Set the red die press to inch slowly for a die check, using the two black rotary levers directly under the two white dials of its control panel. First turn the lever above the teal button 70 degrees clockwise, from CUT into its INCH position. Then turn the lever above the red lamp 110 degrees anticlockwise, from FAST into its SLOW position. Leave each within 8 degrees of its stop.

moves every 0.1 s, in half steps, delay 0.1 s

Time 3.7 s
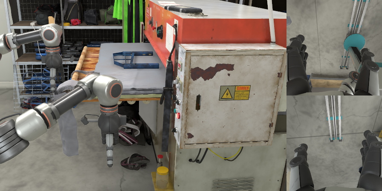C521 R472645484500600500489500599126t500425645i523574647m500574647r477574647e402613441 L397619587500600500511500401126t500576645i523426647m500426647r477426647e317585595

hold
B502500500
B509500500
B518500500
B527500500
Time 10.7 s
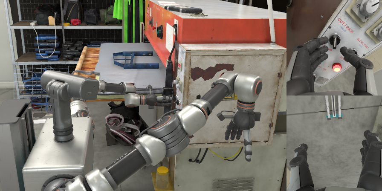C521 R590645496500600500490500599126t500425645i523574647m500574647r477574647e520613454 L540672678599500511508443418025t500522645i523479646m500479646r477479646e414640635

L514500502i500504500m500504500r500504500
L508500502t500496500i500504500m500504500r500504500
L504500501t500496500i500504500m500504500r500504500
Lt500496500i500504500m500504500r500504500
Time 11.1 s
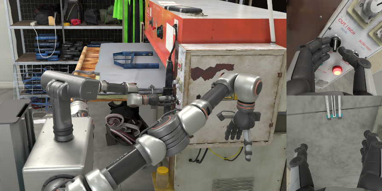C521 R590645496500600500490500599126t500425645i523574647m500574647r477574647e520613454 L542672679599500511509443418016t500518645i523484646m500484646r477484646e416641636

Lt500496500i500505500m500505500r500504500
Lt500496500i500505500m500505500r500504500
Lt500496500i500505500m500505500r500505500
Lt500501500i500505500m500505500r500505500
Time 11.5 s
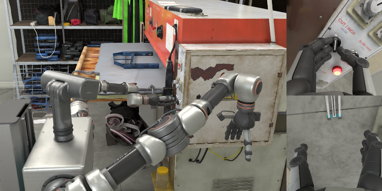C521 R590645496500600500490500599126t500425645i523574647m500574647r477574647e520613454 L542672679599500511509443418007t500514645i523489647m500489647r477489646e416641636

L500500500502500501500t500501500i500499500m500500499r500505500
L500500500510500501500i500499500m500499500r500505500
L499500502524500502500t500498499i500502499m500502499r500500499
L499502504544500505500t500486494i500509497m500509497r500505497
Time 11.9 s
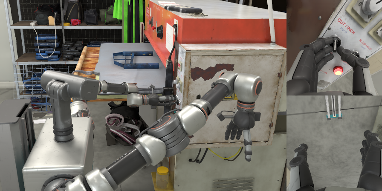C521 R590645496500600500490500599126t500425645i523574647m500574647r477574647e520613454 L542672679599499511509455411007t500515645i523488647m500490646r477493646e416642636

L500502506560500507500t500475487i500516493m500515494r500510494
L500502508568500507500t500469482i500520491m500516493r500514494e498514501
L498502508570500508500i500520491r500510495e496516501
L498500508568500507500i500517492m500517492r500505498
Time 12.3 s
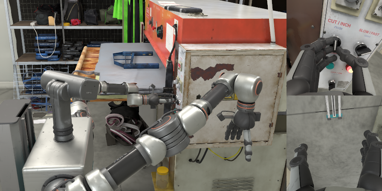C521 R590645496500600500490500599126t500425645i523574647m500574647r477574647e520613454 L542672680599499511510498401003t500511644i523492646m500491646r477505640e415644636

L498500508568500507500m500519491
L498498508570500508500t500473484
L498498508566500507500e506496502
L498498506550500505500e506488500
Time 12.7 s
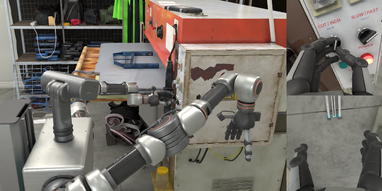C521 R590645496500600500490500599126t500425645i523574647m500574647r477574647e520613454 L542672681599499510510547412003t500511644i523493646m500490646r477507640e416645636

L498498506534500505500
L499500504518500503500
L499500504
hold
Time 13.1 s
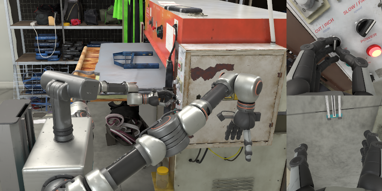C521 R590645496500600500490500599126t500425645i523574647m500574647r477574647e520613454 L542671681599499510509560421003t500511644i523490647m500491646r477507640e416644636

hold
L499500502496500501500t500479489i500514494m500514494
L499500502494500500500t500493497i500505498m500505498
Lt500501500i500499500m500499500r500499500
L498500501498500499500t500501500i500498500m500499500r500498500
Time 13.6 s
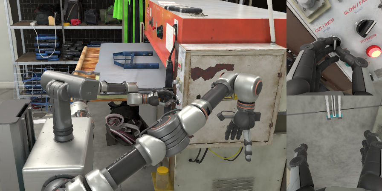C521 R590645496500600500490500599126t500425645i523574647m500574647r477574647e520613454 L542671682599499510509558419004t500512644i523490647m500490646r477507640e416643636

L492500500t500501499i500498500m500498500r500497500
L484500498t500501500i500497500m500498500r500497501
L475498493502500501500t500505500i500494500m500494500r500491503
L473496485504500501500t500508500i500493500m500493500r500483505
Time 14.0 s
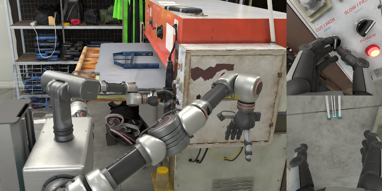C521 R590645496500600500490500599126t500425645i523574647m500574647r477574647e520613454 L540672681599499510509558419009t500515644i523487647m500488646r477504640e413642635

L478494465514500502500t500506500r500482505
L486492451522502502500t500503500r500485504
L495490441526502503500
L504490439526500503500m500499500r500495501
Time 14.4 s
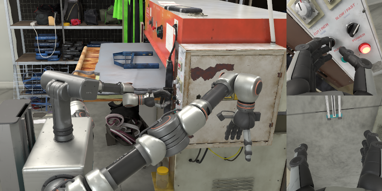C521 R590645496500600500490500599126t500425645i523574647m500574647r477574647e520613454 L536670673599499510508568427021t500521645i523481647m500482647r477485645e406640633

L514492440526500503500r500497501
L523494444526502505500i500501500r500499501e490520499
L529496460518502503500e503520503
L528498480508500500500t500498500i500503500m500503500r500502500
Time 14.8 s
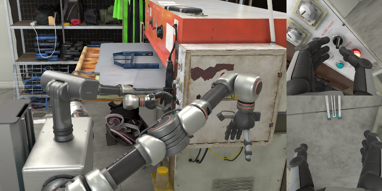C521 R590645496500600500490500599126t500425645i523574647m500574647r477574647e520613454 L540668660599499510506581442022t500521645i523481647m500481647r477482647e405644633

L524500496t500497499i500502499m500502499
L520500501t500490496i500506498m500506498r500506498
L512500501t500496500i500505500m500504500r500505500
L506500500t500498501r500504500
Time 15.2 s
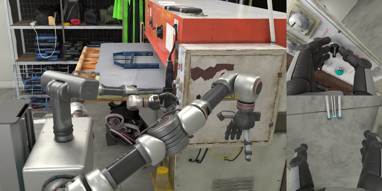C521 R590645496500600500489500599126t500425645i523574647m500574647r477574647e520613454 L544668659599499510506582443013t500516643i523485646m500485645r477485646e408645634

L502500501502500501500t500502502i500503501m500502501r500503501
Lt500504501i500504500m500504500r500504500
Li500505500m500504500r500505500
Li500505500m500504500r500505500
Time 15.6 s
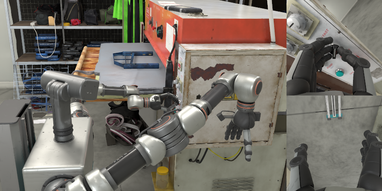C521 R590645496500600500490500599126t500425645i523574647m500574647r477574647e520613454 L544668659599499510506582443011t500518645i523490647m500489646r477490647e408645634

Li500505500m500504500r500501500
Li500504500m500505500r500500499
Lt500496499i500502499m500502499r500504498
Lt500485494i500506496m500507496r500510496
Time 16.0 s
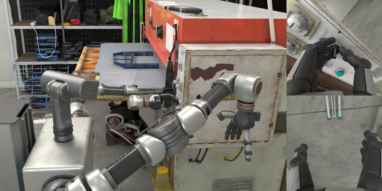C521 R590645496500600500490500599126t500425645i523574647m500574647r477574647e520613454 L544668660599499510506582443010t500519645i523495647m500491647r477490647e408645634

L500500500494500500500t500475488i500511494m500513494r500515494
L500500500482500497500t500473485i500513493m500516492r500518492
L499498502466500495500t500476486
L499496504444500494500t500476486m500517492r500519491
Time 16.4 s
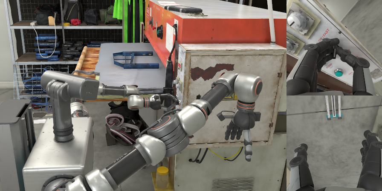C521 R590645496500600500490500599126t500425645i523574647m500574647r477574647e520613454 L544668660599499510507576436003t500512643i523506640m500491646r477492646e409644634

L498496506428500492500t500477487i500502500m500519491r500518492
L498496506424502491500
L498496506423502492500r500517492
L498498506423500492500
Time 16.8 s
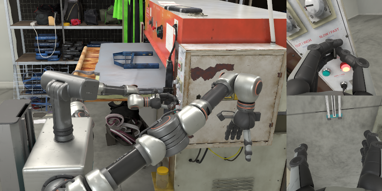C521 R590645496500600500490500599126t500425645i523574647m500574647r477574647e520613454 L544667661599499510510534406003t500511642i523509640m500491646r477494646e410640634

L498498506424500491500
L498500506424500491500
L498500506424500491500e504490499
Re501498496 L498500506424500491500
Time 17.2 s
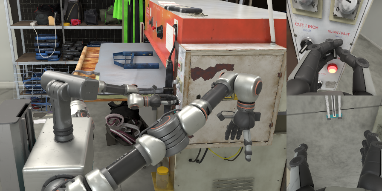C521 R590645497500600500490500599126t500425645i523574647m500574647r477574647e520613455 L544667663599500511511477403003t500511642i523509640m500491646r477494646e411638634

L498500506424500491500
L498502506424500491500
L499502504432500491500
L499500502452500494500
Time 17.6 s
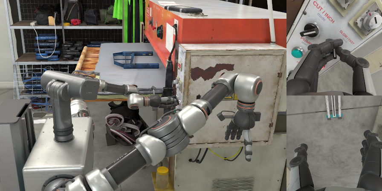C521 R590645496500600500490500599126t500425645i523574647m500574647r477574647e520613454 L544668664599500511507424435003t500511642i523509640m500491646r477493646e413635634

L499500502472500497500
Lr500521490
L499498502496500499500
hold
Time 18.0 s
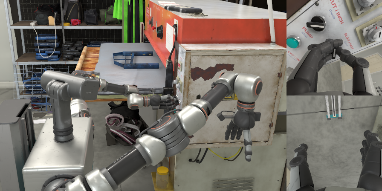C521 R590645496500600500490500599126t500425645i523574647m500574647r477574647e520613454 L544668664599501511507417445003t500512643i523509640m500491646r477491647e413634634

hold
L499498502502500499500t500487494m500511496r500513495
L499498502506500500500t500499500m500501500r500501500
Lt500501500i500499500m500499500r500499500
L498498501t500500499m500500499r500500499
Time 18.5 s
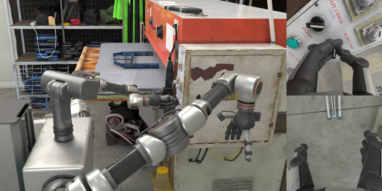C521 R590645496500600500490500599126t500425645i523574647m500574647r477574647e520613454 L544668664599500511507418443006t500513643i523509640m500490647r477490648e413634634

L490500499t500500499m500500499r500500499
L480500497t500499499m500501499e483498495
L464500497t500504500i500493501m500495500r500495500
L450500495t500504501i500490503m500496500r500494500
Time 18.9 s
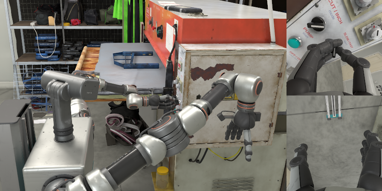C521 R590645497500600500489500599126t500425645i523574647m500574647r477574647e520613454 L541668664599500511507418443006t500513643i523508640m500489646r477489647e410633633

L438502492t500511502i500477506m500491501r500490500
L432500491t500506501i500482505m500497500r500497499
L434500493t500511501i500481504m500493500r500494500
L442500493t500506501i500490502m500497500r500498500
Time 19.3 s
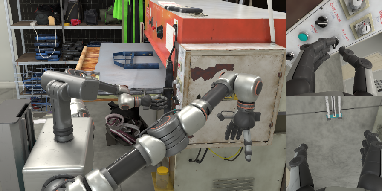C521 R590645496500600500489500599126t500425645i523574647m500574647r477574647e520613454 L527668662599500512507418443021t500521644i523488645m500483647r477482647e401626628

L458502495t500510501i500488501m500492500r500492500
L472502497t500513501i500486501m500488500r500488500
Lt500511500i500487500m500488500r500488500
Lt500506500
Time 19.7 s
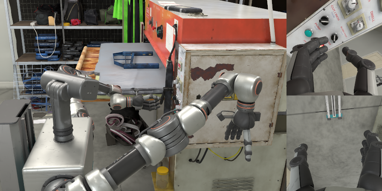C521 R590645496500600500490500599126t500425645i523574647m500574647r477574647e520613454 L518668661599500511507418443046t500534645i523471647m500471647r477470647e397623626

L500500500t500501500i500496500
Lt500499500r500499500
hold
hold
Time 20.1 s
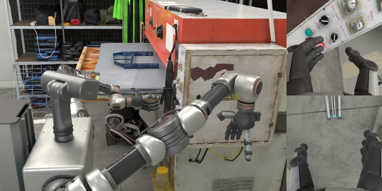C521 R590645496500600500490500599126t500425645i523574647m500574647r477574647e520613454 L518668661599500511507418443051t500535645i523467647m500467647r477467647e397623626

hold
hold
hold
hold
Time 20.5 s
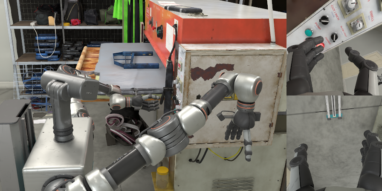C521 R590645496500600500490500599126t500425645i523574647m500574647r477574647e520613454 L518668661599500511507418443051t500535645i523467647m500467647r477467647e397623626

hold
hold
hold
hold
